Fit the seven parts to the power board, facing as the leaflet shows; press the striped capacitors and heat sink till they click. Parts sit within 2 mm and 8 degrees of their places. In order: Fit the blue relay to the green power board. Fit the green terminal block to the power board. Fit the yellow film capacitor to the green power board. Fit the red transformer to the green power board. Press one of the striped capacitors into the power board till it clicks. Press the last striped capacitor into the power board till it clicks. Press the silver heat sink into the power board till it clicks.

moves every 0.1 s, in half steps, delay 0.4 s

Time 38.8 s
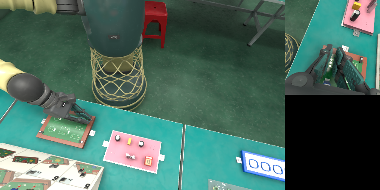C560 R450649304553584491480502402011e317567362

R502500498
hold
R500502500496502498500
R500502500494504495514
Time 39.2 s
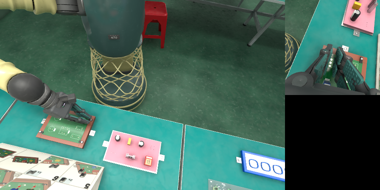C560 R450649304553585491480501402011e317566362

R500502500496504496512
hold
hold
hold
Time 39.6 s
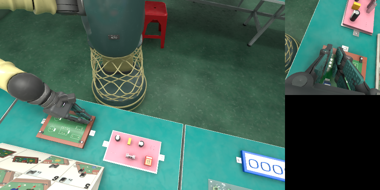C560 R450649304553584489479500402011e317567362

R502494500
R502486500
R504470498
R513460495
R533458487500500498500
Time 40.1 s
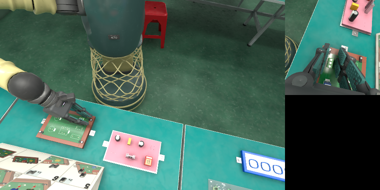C560 R450649304555583488478500402023e316567363

R557466478500500496516
R580480468499500492500
R599492460497500490500
R607498457497500490500
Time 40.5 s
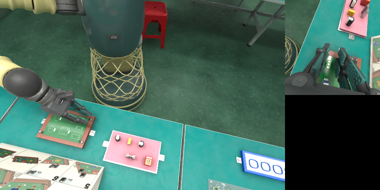C560 R451644303555583487478500402023e317565363

R611498455499500490500
R611500455497500490500
R605502456497500490500
R590506463497500490500
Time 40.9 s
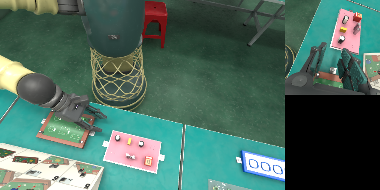C560 R470638295559580487478500402039e329560353

R569512471497500492500
R542520482
R521526490498500496500
R506522497
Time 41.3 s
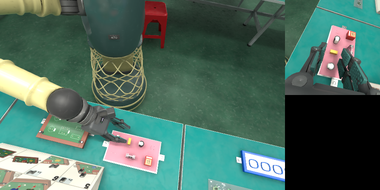C560 R490639287564576487479501402039e348559338

R500514500
hold
hold
hold
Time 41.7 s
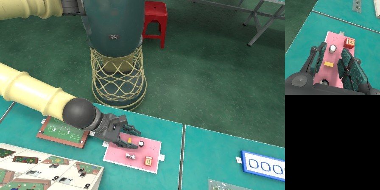C560 R501643282567573486479501402039e357562332

hold
R500502500
R500512500
R500522500
R500526500
